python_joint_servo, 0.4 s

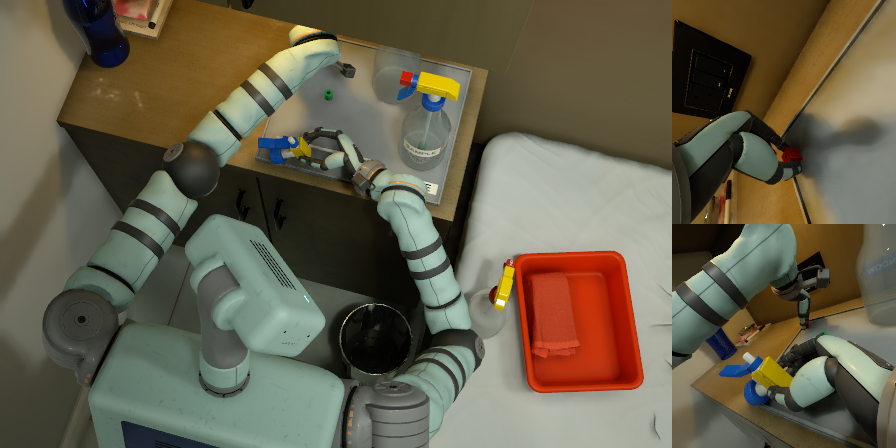R joints 52 27 -16 110 81 -62 77, 572 16 828, -20 94 -29, 98 20 -3, 18, tips 12 27 103, 20 57 105, 4 58 103. L joints 105 13 -34 33 44 -100 66, 786 86 801, -5 30 -95, -99 -16 0, 5, tips 13 -27 105, 13 -52 106, 5 -36 62. Torso joints 70. Base. Camera 0 -189 2150, 33 8 -94, 26 -97 0
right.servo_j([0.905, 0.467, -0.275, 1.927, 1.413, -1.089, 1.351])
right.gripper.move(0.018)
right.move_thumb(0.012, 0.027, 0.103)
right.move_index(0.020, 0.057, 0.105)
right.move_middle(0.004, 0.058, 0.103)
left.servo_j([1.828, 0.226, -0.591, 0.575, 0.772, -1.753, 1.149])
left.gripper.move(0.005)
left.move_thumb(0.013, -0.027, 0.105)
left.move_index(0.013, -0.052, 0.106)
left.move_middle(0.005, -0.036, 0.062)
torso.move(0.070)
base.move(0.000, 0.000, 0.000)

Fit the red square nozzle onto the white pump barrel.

right.servo_j([0.906, 0.467, -0.276, 1.927, 1.413, -1.091, 1.354])
right.gripper.move(0.003)
right.move_thumb(0.015, 0.055, 0.090)
right.move_index(0.018, 0.042, 0.100)
right.move_middle(0.004, 0.043, 0.097)
left.servo_j([1.827, 0.268, -0.559, 0.682, 0.778, -1.799, 1.170])
left.gripper.move(0.000)
left.move_thumb(0.014, -0.033, 0.102)
left.move_index(0.014, -0.046, 0.103)
left.move_middle(0.005, -0.037, 0.058)
